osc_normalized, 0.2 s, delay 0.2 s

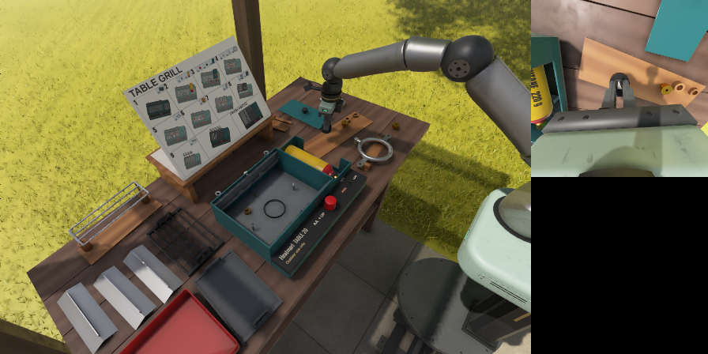R 692 12 84, 0 0 -100, 28 -96 0, 11. Base. Camera 259 778 775, 48 -46 -75, -74 -66 -7

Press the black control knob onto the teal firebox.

[-0.270, 0.234, 0.109, 0.012, 0.006, -0.112, 1.00, 0.000, 0.000, 0.000]
